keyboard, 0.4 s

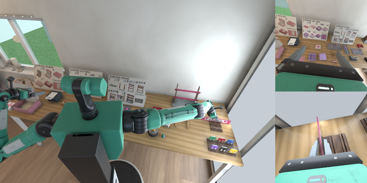R 728 1042 808, 65 74 -16, -24 0 -97, 20. L -713 607 725, 26 53 81, 95 0 -31, 110. Base. Camera 1096, -1 65 76, 100 2 0

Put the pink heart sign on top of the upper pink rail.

R> f3
